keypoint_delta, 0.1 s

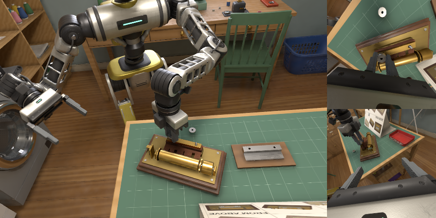R -328 436 404, 78 50 -38, -44 0 -90, 110. L -24 516 406, 0 100 0, 59 0 -80, 24. Base. Camera 1413, -7 70 71, 100 10 0

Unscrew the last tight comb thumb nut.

L500500500493500508507500492 B500500500
